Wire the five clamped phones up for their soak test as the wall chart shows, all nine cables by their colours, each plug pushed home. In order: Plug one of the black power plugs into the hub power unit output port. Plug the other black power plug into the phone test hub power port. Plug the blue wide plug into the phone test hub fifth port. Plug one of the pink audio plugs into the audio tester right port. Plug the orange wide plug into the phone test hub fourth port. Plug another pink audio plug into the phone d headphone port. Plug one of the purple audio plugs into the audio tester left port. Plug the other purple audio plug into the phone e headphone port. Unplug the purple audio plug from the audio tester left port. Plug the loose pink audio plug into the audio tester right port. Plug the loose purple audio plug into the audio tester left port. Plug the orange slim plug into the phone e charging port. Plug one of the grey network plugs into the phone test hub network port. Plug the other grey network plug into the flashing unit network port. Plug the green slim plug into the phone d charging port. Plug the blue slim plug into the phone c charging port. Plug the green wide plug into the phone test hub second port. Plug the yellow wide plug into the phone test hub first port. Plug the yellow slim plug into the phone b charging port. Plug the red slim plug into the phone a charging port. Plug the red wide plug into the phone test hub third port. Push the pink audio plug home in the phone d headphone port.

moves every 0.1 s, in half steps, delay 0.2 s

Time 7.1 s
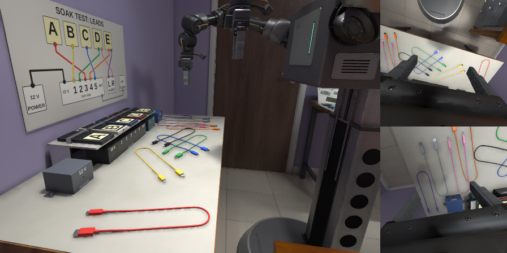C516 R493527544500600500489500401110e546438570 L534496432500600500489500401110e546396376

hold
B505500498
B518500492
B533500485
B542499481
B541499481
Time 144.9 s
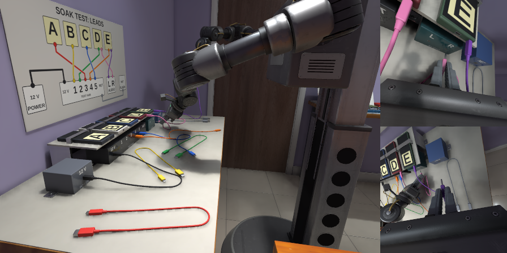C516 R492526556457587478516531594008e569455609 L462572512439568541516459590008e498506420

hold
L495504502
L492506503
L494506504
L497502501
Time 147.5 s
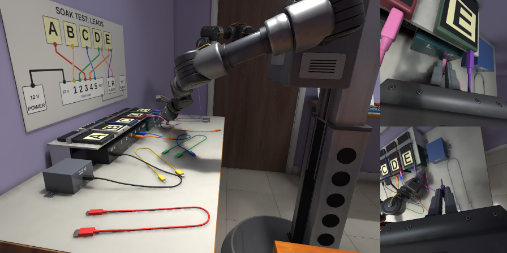C516 R492525555457587478516531594008e569455609 L456573513438566542517459590008e498505422

hold
hold
L460504506
L457504507
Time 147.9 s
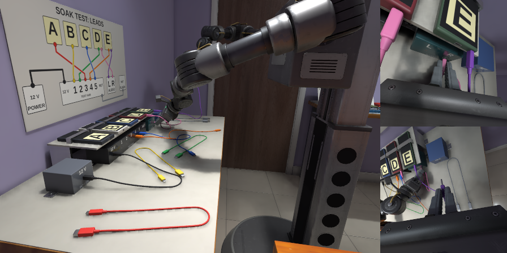C516 R493525555456587478516531594008e569455609 L456573513438566542517459590008e498505422

L456504507
hold
L464504506
hold
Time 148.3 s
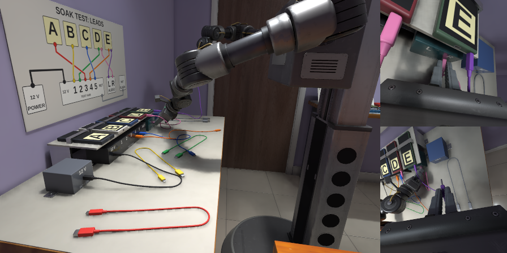C516 R493525555456587478516531594008e569455609 L455573514438566542518460590008e498505422

hold
hold
L481504503
L496504500502496505510
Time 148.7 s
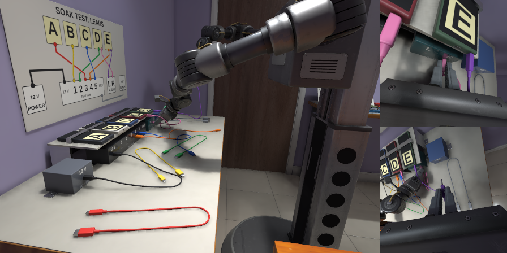C516 R493525555456587478516531594008e569455609 L455573514438566542518460590008e498505423

L500504500502498505506
hold
hold
L503496499
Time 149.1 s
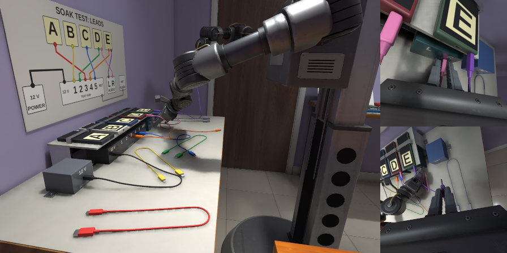C516 R491526556457588478516531594008e569455609 L454574514437565542517459590018e498505422

L510490493
L519478487
L531458479e485484474
L537438475499500497500e481478468
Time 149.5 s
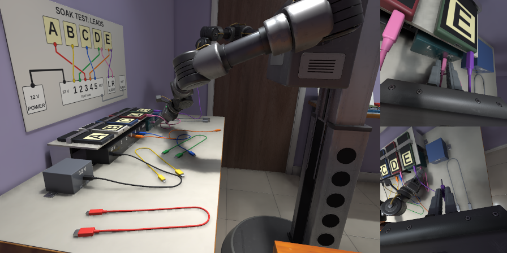C516 R492526556457587478516531594008e569455609 L456572513436564542518459590014e498505420

L529416469497500497500
L519408462496502494500
L513412442497502492500
R498502495502500501500 L510426419495502491500
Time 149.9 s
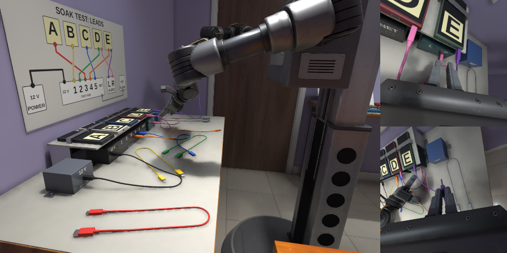C516 R492526556457587478516531594008e569456609 L463557507438566542517460590014e494500413

R488512468504500500500 L510436404493502490500e478466431
R475524439506500501500 L512442398494504489500e482454431
R463534416508500501500 L512446398494504489500e480426428
R460540403512500503500 L513448396492504488500e477394420
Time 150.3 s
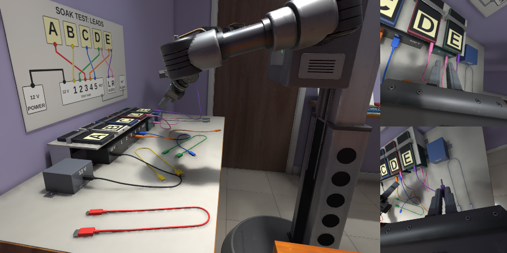C516 R489528550457588480516529594008e562455606 L465543490443571541517462591014e490494400

R458542398514502504500 L514448395492502488500e483372416
R459542399515502505500 L516448395493502486500e495374412
R460540402515502505500 L516448395493504486500e508400407
R459542401516500503500 L516446395493504486500e520412406
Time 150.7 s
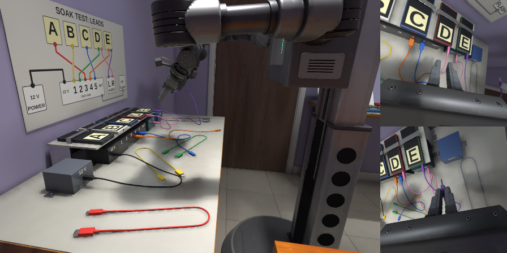C516 R481536531455588488516521596008e539455590 L468533469449577539516464592014e487472383

R459542401516500503500 L515446397493504486500e529424401
R456546402516502503500 L515444397493504486500e536434398
R457558415515502505500 L515444397494504489500e542452400
R456574432515502505500 L517446398494502489500e547460403
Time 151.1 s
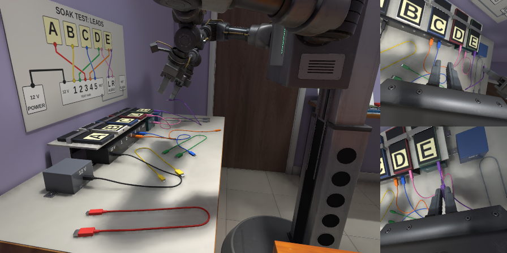C516 R472545511453588498516511598008e520457566 L471522449457582537516466593014e493457364

R456588456514500504500 L517444398496502489500
R461592480510500502500 L515446402495504491500e563458408
R470580498505500502500 L513450407495502491500e564456419
R479560504504500502500 L512456422496502494500
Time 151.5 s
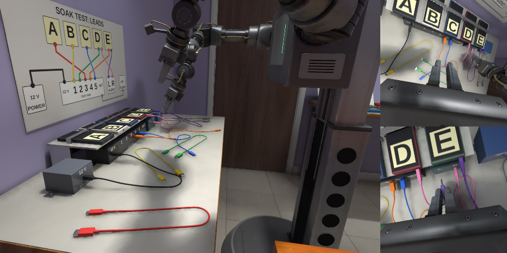C516 R464562501452587507517501599008e511469547 L474512429463586536516468593014e503450344

R486540507 L508472451
R490530507
R494516504
hold
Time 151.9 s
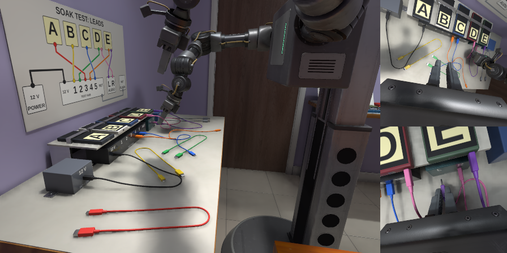C516 R460571501451587509517500599008e511476544 L475506418466587535516469594014e511446335

R499500502
hold
hold
R496498500
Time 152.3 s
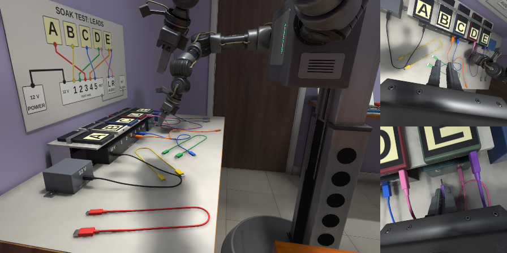C516 R460572502451587508517500599008e511477544 L475506418466587534516469594014e511446335

R491498500499500502500
R487498501
R488500503
R488500503
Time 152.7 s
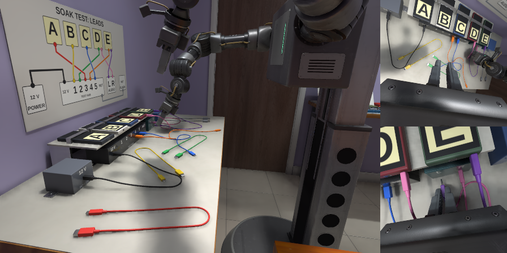C516 R458572502450586508517500599008e511477544 L475506418466587534516469594014e511446335

R488500503
R486500502
R486500502
R486500502
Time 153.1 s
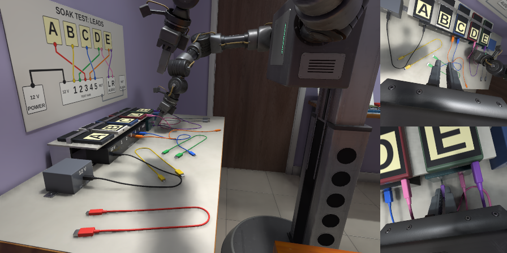C516 R456572502450586508517500599008e511477544 L475506418466587534516469594014e511446335

R484500502
R488500501
hold
hold
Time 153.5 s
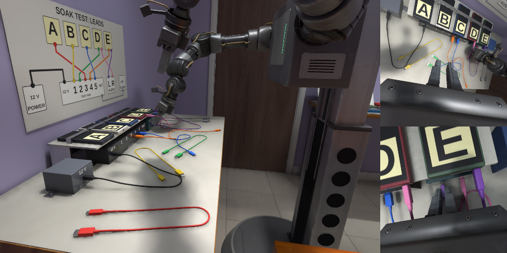C516 R454572502451587508517500599008e511478543 L475506418466587534516469594014e511446335

R488500503
R483500503
R479500504
R481500503
R481500503
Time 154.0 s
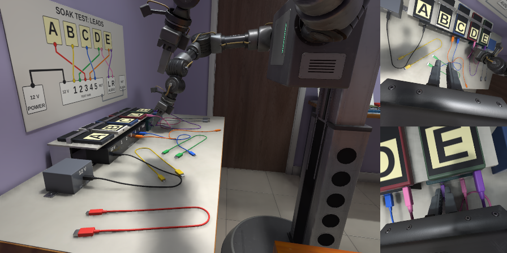C516 R453572503451587508517500599008e511478543 L475506418466587534516469594014e511446335

hold
hold
R490500502
R500500500500500504510
R500500500500500504506
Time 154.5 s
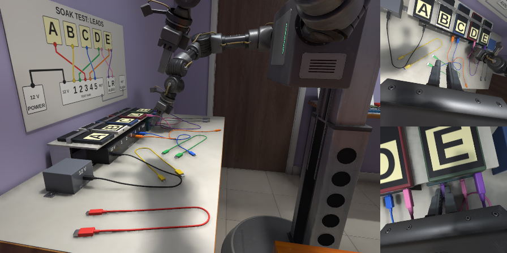C516 R453572503452587508517500599008e511478543 L476505418466587535516469594014e511446335

hold
hold
R504496500500500500500
R509486500
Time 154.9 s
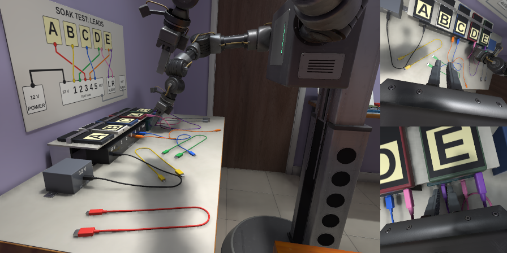C516 R453572502450586508517500599014e511478543 L475506418466587534516469594014e511446335

R516472498500502500507
R525454498500508500500e497462501
R532440497500520500500
R533432499500538500500
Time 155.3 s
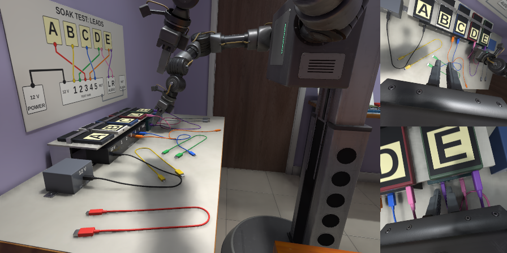C516 R455568502450586509518500598015e511474544 L475506418466587534516469594014e511446335

R535434500501552498500e490448443
R540442503501560498500e490434423
R551454503503562499500e495426412
R561468501503564499500e500434410
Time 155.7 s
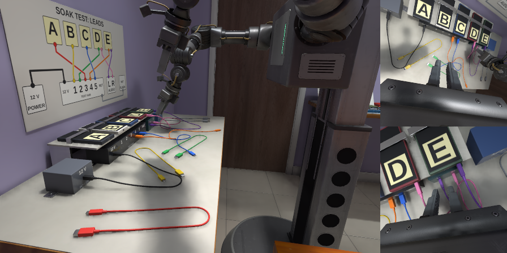C516 R462555502455587521544501590021e509463535 L475506418466587534516469594014e511446335

R567480501501564498500e505442410
R569490502500564500500e509450421
R569496502500564500500e512458424
R570498500501564498500e510476439
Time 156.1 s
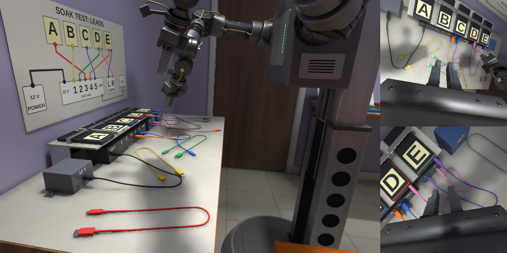C516 R474550502468587538577501564021e510451519 L475506418466587534516469594014e511446335

R569498498501564498500e508484451
R570500496501564498500e506494468
R570500496501562498500e503500479
R570500496501562498500e503496488
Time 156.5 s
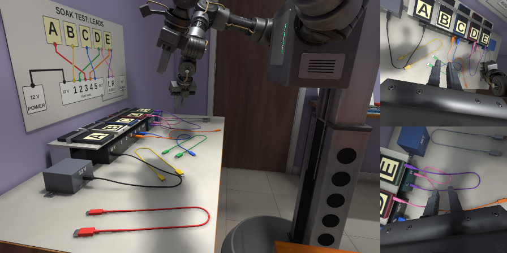C516 R487549502487586548597501525021e512447509 L475506418466587534516469594014e511446335

R570500496500562500500e500498500
R568502495500562500500e497502516
R569504493498562499500e497500521
R569508493499564497500e496504529
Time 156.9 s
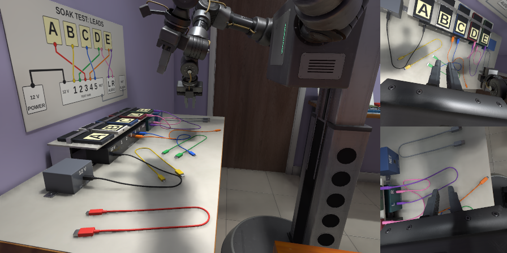C516 R501549501508586550599501483021e512447509 L475506418466587535516469594014e511446335

R570512494501562498500
R566524494500562500500
R561536496500562500500
R551550499498562499500
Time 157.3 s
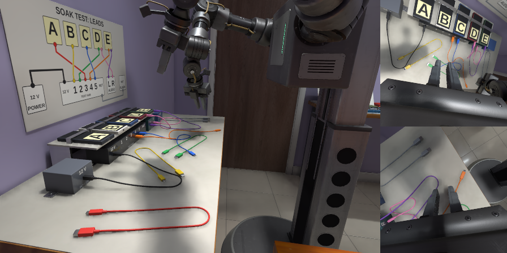C516 R515551500528586542583500444021e510451516 L475506418466587535516469594014e511446335

R541560501498560499500
R528556501500544500500
R517546501500526500500e499538522
R506526501500510500500e498520510
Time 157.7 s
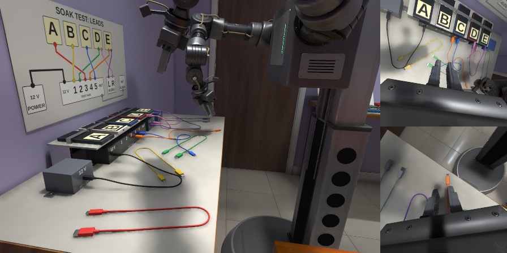C516 R525561500542587526552500415021e508464529 L475506418466587534516469594014e511446335

R502510501500504500500e500508504
hold
hold
hold
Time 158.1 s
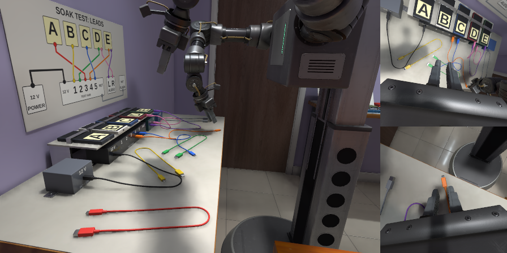C516 R526566500545587523545500411021e508466530 L475506418466587535516469594014e511446335

hold
R508514501
R515528505
R522538510
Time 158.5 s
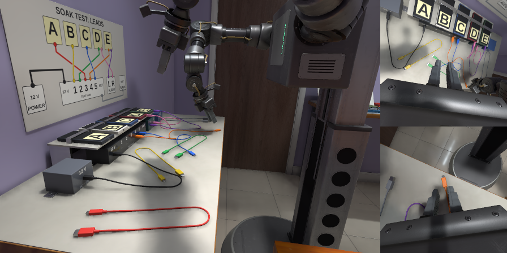C516 R526567500544587523546500411021e508467530 L475506418466587535516469594014e511446335

R522540510
R518534508
R515526506
R511518505
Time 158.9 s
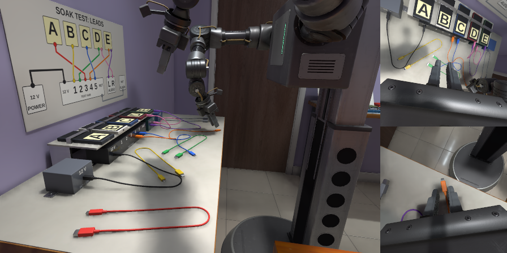C516 R530574502545587523546500411021e508473531 L475506418466587534516469594014e511446335

R507514503
R504508502
hold
hold
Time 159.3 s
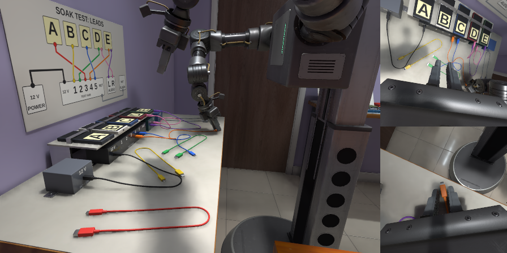C516 R532577502545587523546500411021e509476532 L475506418466587534516469594014e511446335

hold
R500498500500500500497
hold
hold
R500500500500500500497
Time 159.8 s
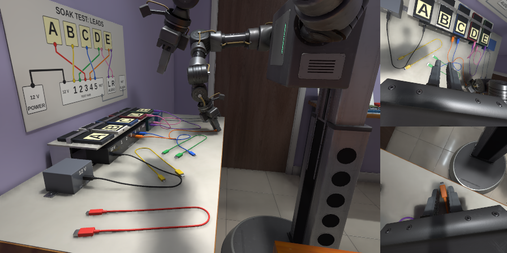C516 R532577502545587523546500411018e509476532 L475506418466587534516469594014e511446335

hold
R502500501500500500497
hold
R500500500500500500497
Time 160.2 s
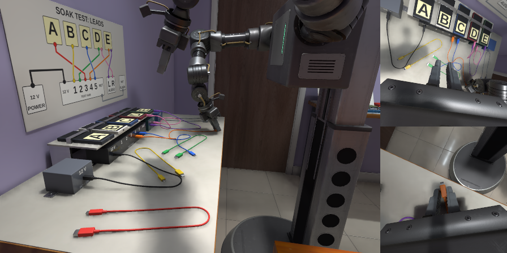C516 R532577502545587523546500411012e509476532 L475506418466587534516469594014e511446335

hold
R500500500
R500494500
R500484500
R499468502500496500500
R497450503500486500500e497452492
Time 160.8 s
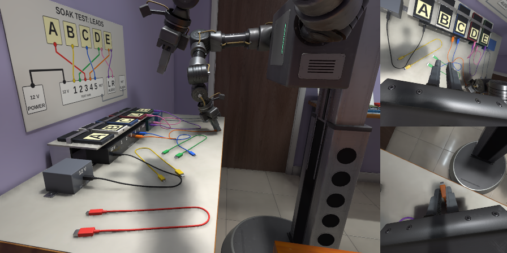C516 R532577502545586523546500411012e509475532 L475506418466587534516469594014e511446335

R494436504498472499500e497434481
R489428504500456500500
R484428506500444500500
R477432507500440500500
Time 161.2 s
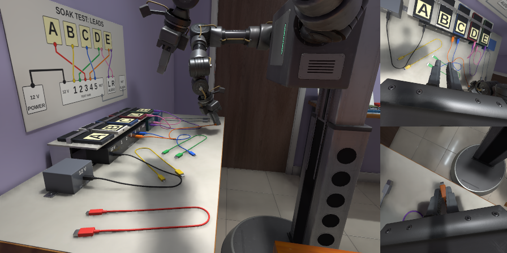C516 R531564503540587530561500420012e508463529 L475506418466587534516469594014e511445335

R465440509500440500500
R452452509501440498500
R441466511503440499500
R435480508502440501500e512462459
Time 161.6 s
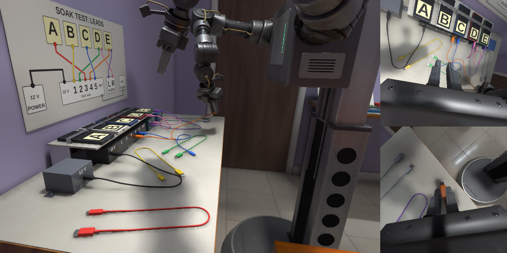C516 R525553504526587542585500448012e510450520 L475506418466587534516469594014e511446335

R431490507499440502500e511470465
R429496508500438500500
R431498509500440500500
R431500507500440500500
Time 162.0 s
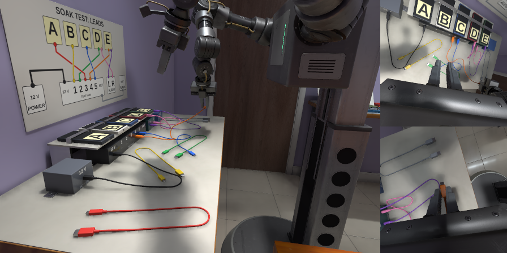C516 R512549506507587549599500487012e512444513 L475506418466587534516469594014e511446335

R431500507499440502500
R430500504499438502500
R430498504499438502500
R431498502500440500500e496502538
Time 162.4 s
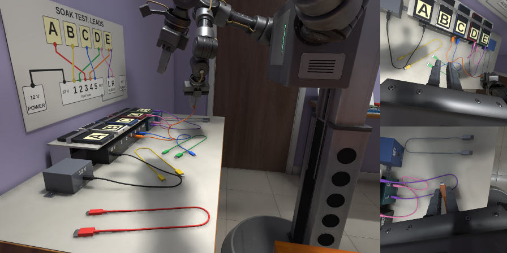C516 R498549507486587548596500529012e513442513 L475506418466587534516469594014e511446335

R431500502500440500500e495508546
R429502503500438500500e494516563
R428500501499438502500e495524581
R429502502499440502500e496532592
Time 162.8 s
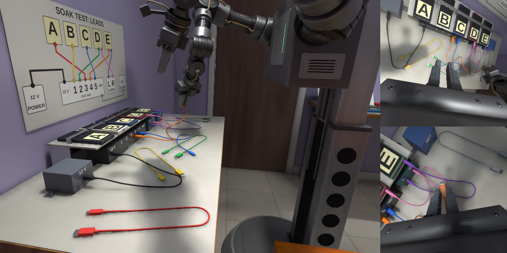C516 R484549508468587538576499565012e512443521 L475506418466587535516469594014e511446335

R429506503499440502500e500542598
R427512503500438500500e505538592
R434520501500446500500e507546582
R447526501499458502500e506546562
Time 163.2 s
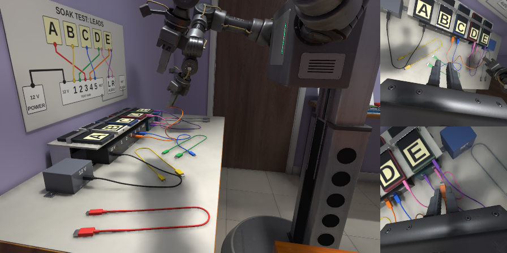C516 R470550508455587521542500591012e512450539 L475506418466587535516469594014e511446335

R467530501499474502500
R480528500497486501500
R492522499498496499500
hold
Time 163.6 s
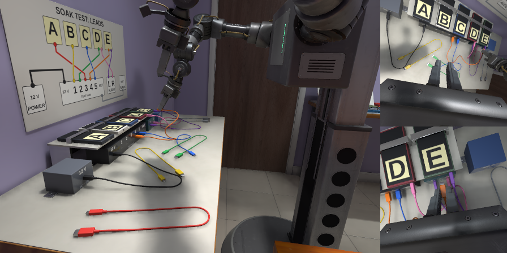C516 R460556509451586509517500599012e512458547 L475506418466587534516469594014e511446335

hold
R502500501
hold
hold
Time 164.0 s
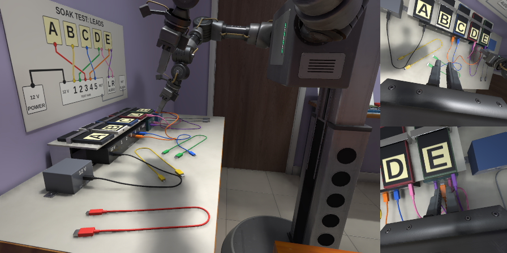C516 R459557509451587509517500599012e512459548 L475506418466587534516469594014e511446335

hold
R496500498500500500494
R491502500500500500494
R487502501500500500494
R486500502
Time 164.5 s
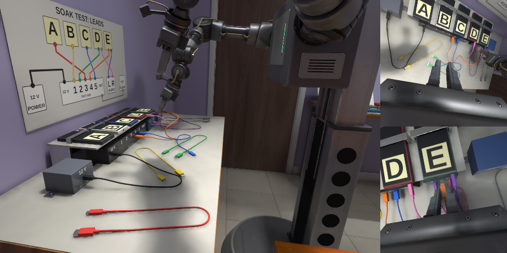C516 R458557509451587509517500599011e512459547 L475506418466587534516469594014e511446335

R487498501
R486498502
R486498502
R481498503
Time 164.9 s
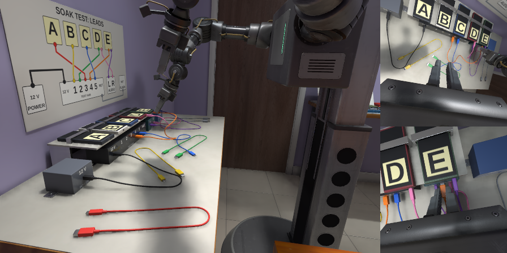C516 R456558509451587509517500599011e512460547 L475506418466587534516469594014e511446335

R476500505
R473500506
hold
R481500504
